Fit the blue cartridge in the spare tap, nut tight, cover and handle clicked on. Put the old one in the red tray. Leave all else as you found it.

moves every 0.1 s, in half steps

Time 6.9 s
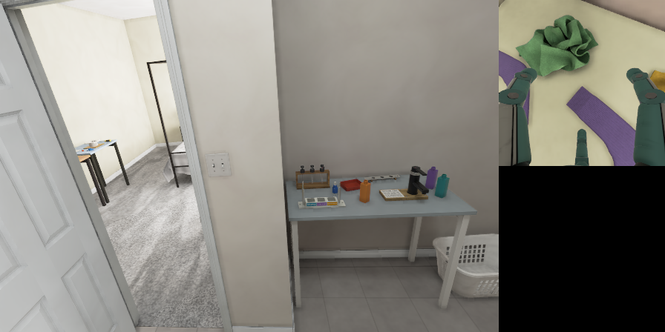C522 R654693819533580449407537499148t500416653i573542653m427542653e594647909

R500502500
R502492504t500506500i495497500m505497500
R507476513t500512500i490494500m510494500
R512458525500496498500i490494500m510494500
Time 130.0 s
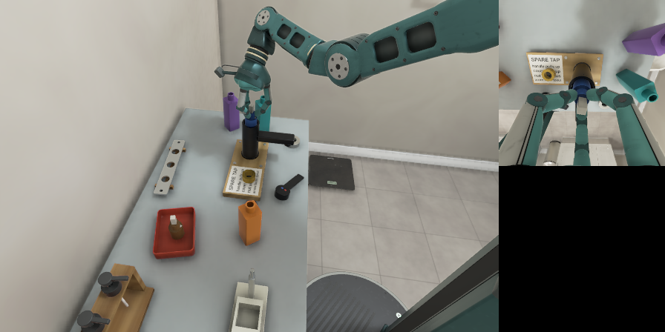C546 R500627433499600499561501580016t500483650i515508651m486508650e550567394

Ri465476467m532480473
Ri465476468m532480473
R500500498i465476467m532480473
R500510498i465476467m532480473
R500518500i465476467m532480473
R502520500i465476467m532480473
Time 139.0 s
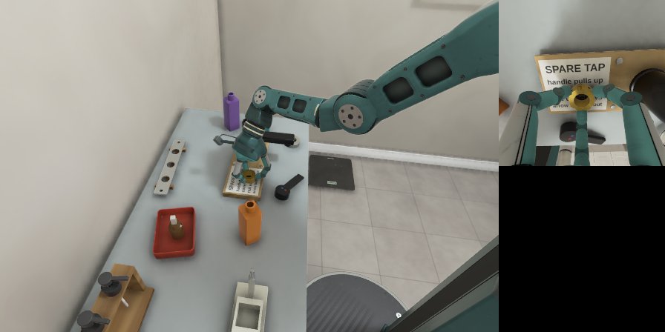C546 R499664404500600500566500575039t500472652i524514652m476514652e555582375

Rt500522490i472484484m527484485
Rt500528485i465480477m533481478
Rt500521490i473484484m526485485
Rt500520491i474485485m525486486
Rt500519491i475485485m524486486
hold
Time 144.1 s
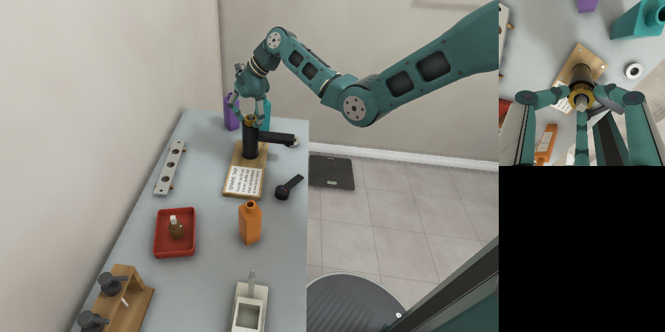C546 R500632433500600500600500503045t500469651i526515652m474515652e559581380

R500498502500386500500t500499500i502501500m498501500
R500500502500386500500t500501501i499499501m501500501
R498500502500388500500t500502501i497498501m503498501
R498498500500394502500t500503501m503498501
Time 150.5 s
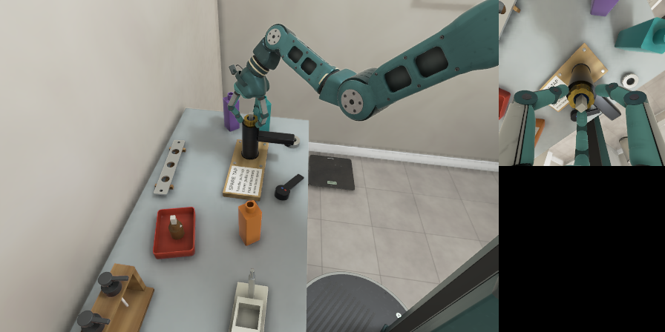C546 R500632433501600501597499523049t500467652i529517652m471517652e558579383

R498500502498386500500t500502500i498499500m502499500
R498500502498388500500t500504500i496498500m504498500
R500498502500396502500
R500498498500432502500t500504500i496498500m504498500
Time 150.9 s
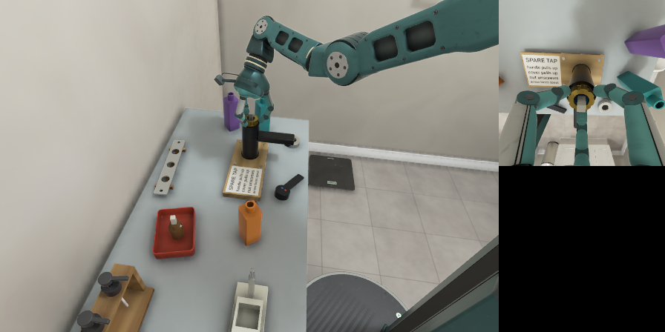C546 R500632433500600500554500584042t500471652i526515652m474515652e550566394

R500498498498480500500t500504500i496498500m504498500
R500500500500542498500i496498499m504498499
R502500502500588500500t500512496i484491493m516491493
R502502500500610500500t500522490i473485485m528484484
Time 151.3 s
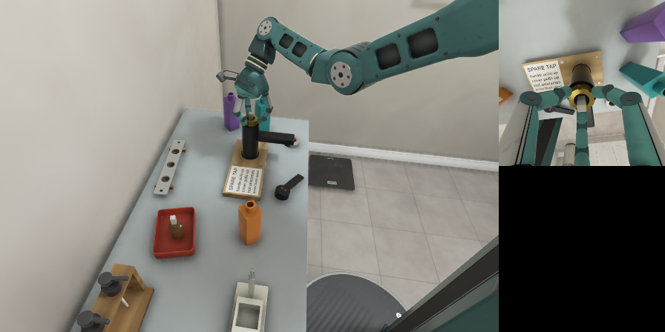C546 R500632433500600500580500560036t500473652i522513652m478513652e552570392

R500500500500614500500t500523489i473484484m528484484
R500500498502614500500t500520490i476486486m524486486
R500500498502614500500t500514494i482490491m518490491
R500498498502614500500t500505499i494496498m506496498
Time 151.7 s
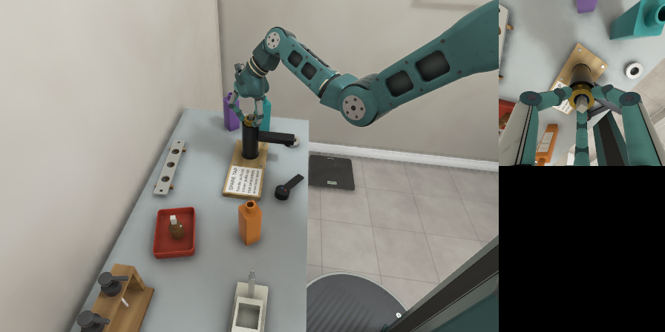C546 R500632433501600500598499481035t500474651i522513651m478513652e558581380

R500498500500606502500t500499500i501500500m499500500
R500500500502566502500t500499500
R500500500502518500500t500498500i501501500m499501500
R500500500500460498500t500498500i502501500m499501500
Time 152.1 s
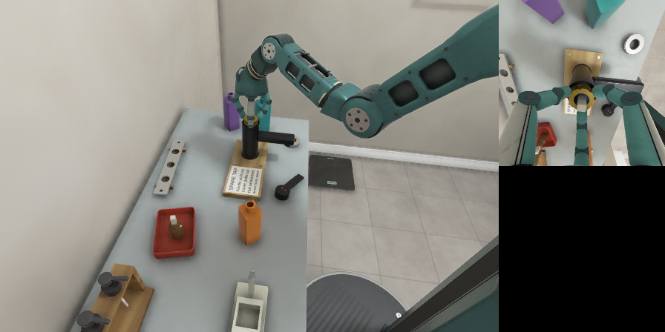C546 R500632433500600500586500449039t500471652i524514652m476514652e559584375

R500500500500414498500t500495500i504502500m495503500
R500500502500392500500i505503500
R500500500498386502500
R500500500498386500500
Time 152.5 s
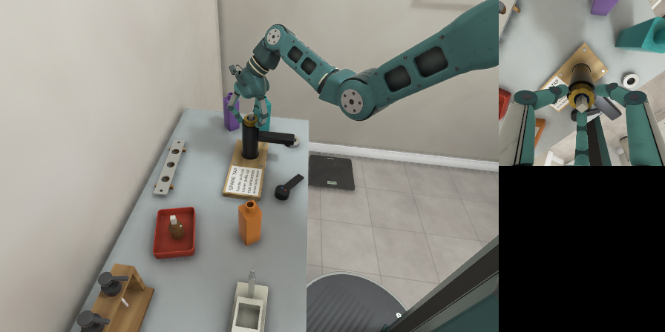C546 R500632433500600500597500523049t500467652i529517652m471516652e558579383

R500500502500386500500t500502500i498499500m502499500
R498500502500388500500t500504500i497498500m504498500
R498498502500394502500
R498498500498432502500t500504500i497498500m504498500
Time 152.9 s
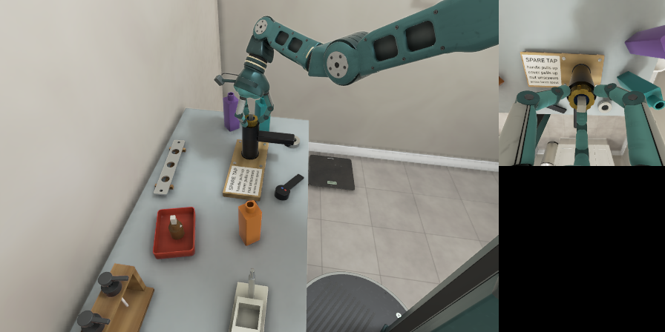C546 R500632433500600500553500585043t500470652i526515652m475515652e550566394

R500498498498482500500t500504500i497498500m504498500
R502500498500542498500i497498500
R502500500502588500500t500504499i495497498m506497498
R502500500500610500500t500515493i482489491m519489490
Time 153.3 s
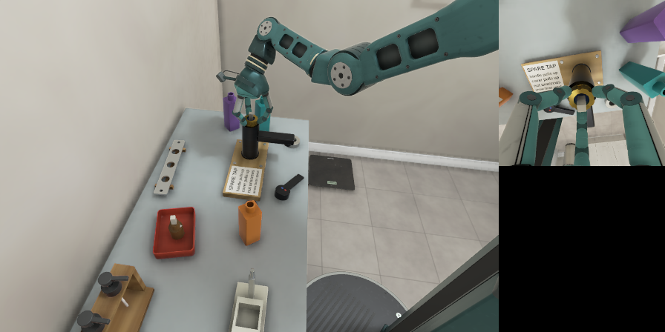C546 R500632433500600500580500559037t500473652i523514652m477513652e552570392

R500500500500614500500t500524488i471484483m529483482
R500500500500614500500t500523489i474485484m526485484
R500498500502612502500t500516493i481489490m520489490
R500498500502612500500t500505498i494496497m507496497
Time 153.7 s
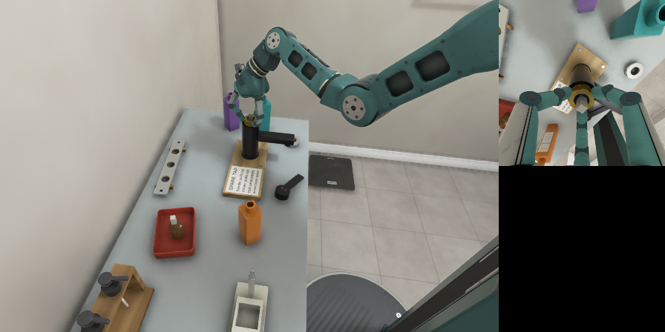C546 R500632433500600500598500482035t500474651i522513651m478513651e558581380

R500498500502606500500t500499500i501501500m499500500
R500498500502568502500t500498500i502501500m499501500
R500500500500518502500t500498500i502501500m499501500
R500500500500460500500t500498500i502501500m498501500
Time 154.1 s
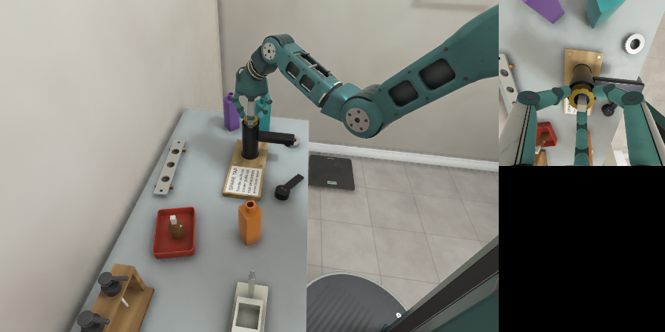C546 R500632433500600500586500449040t500471652i525514651m476514652e559584375

R500500500500414498500t500497500i503502500m497502500
R500500500500390498500t500497500m496502500
R500500500500386500500t500497500i503502500
R500500502500386502500t500498501i502501501m497502501
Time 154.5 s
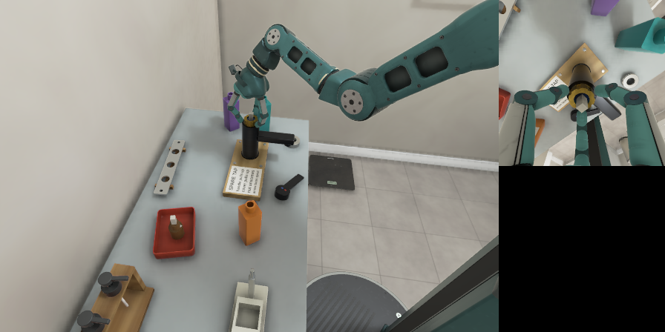C546 R500632433500600501597499524048t500468652i528516651m472516652e557579383

R500500502498388500500t500501501i499500501m501499501
R500500502498388500500t500503501i497499501m503498501
R500498500500394500500t500505500
R498498500500432502500t500505500i496498500m505497500
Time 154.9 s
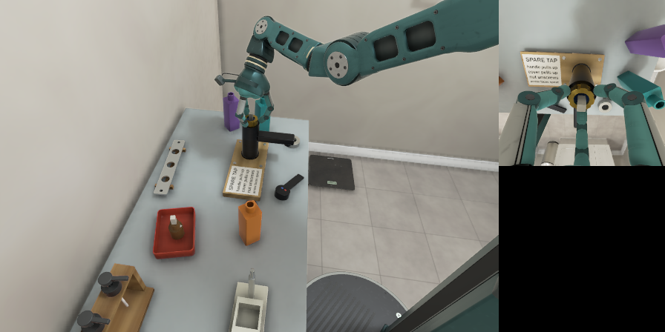C546 R500632433500600500554500584042t500471653i526515652m475515653e550566394

R498500498498474500500t500502500i498499500m501499500
Rt500507498i491495497m510494496
Rt500513495i484491493m517490492
R500500500502508500500t500508497i490494496m511494496
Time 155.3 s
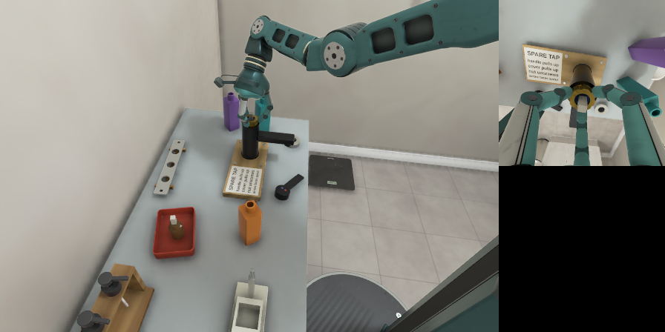C546 R500632433500600500550500587035t500474652i523513652m478513652e548562397

R500500502502546500500t500508497i489494496m511494496
R500498502500588500500i489493495m512493495
R502498500500608500500t500509496i488493495m513492494
R502500500500614500500t500510496i487492494m514492493
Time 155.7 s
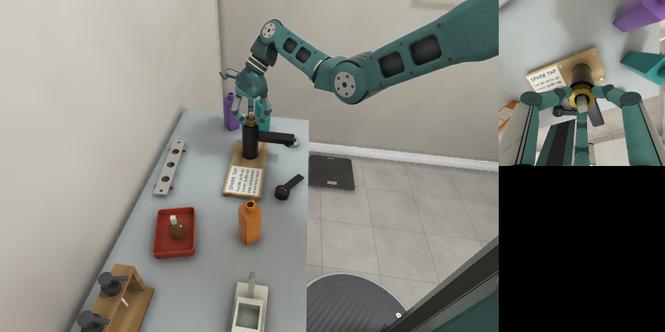C546 R500632433501600500591500542035t500474652i523513652m478513652e554573389

R500500500502614500500t500511496i486492494m515491493
R502498500502614500500t500509497i489493495m512493495
R502498500502614502500t500503499i496498499m504498499
R500498500500606502500t500499500i501500500m499500500
